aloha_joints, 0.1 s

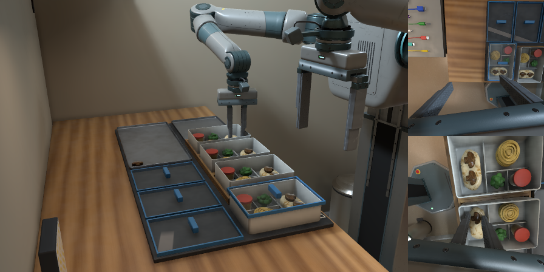R joints 99 46 -116 135 -100 72 23, 429 -206 898, 0 0 -100, 92 -40 0, 31. L joints 107 58 -90 107 -77 101 -129, 552 348 1115, 0 0 -100, 0 -100 0, 128. Torso joints 716. Base. Camera 1098 928 1399, -40 -84 -35, -90 44 -2
[1.860, 1.007, -1.562, 1.876, -1.346, 1.761, -2.248, 1.00, 1.732, 0.794, -2.023, 2.357, -1.738, 1.255, 0.403, 0.24, 0.716, 0.000, 0.000, 0.000]

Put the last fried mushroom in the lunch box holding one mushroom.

[1.859, 1.007, -1.562, 1.877, -1.346, 1.761, -2.248, 1.00, 1.783, 0.805, -1.993, 2.368, -1.666, 1.280, 0.385, 0.24, 0.716, 0.000, 0.000, 0.000]
